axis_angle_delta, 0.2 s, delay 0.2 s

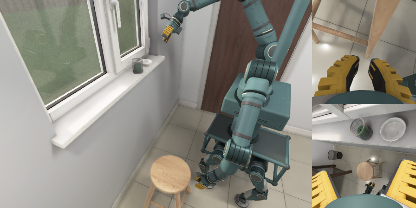R 591 138 1069, 29 58 -76, 43 -79 -44, 87. L 170 354 253, 52 9 -85, 30 -95 8, 20. Camera 62 1020 1336, 45 -68 -58, -83 -55 0

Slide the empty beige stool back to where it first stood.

right position: 0.0 0.0 0.0
left position: 3.9 -1.9 -0.7; rotation: -0.37 0.26 0.89 8.9; gripper: 1.7
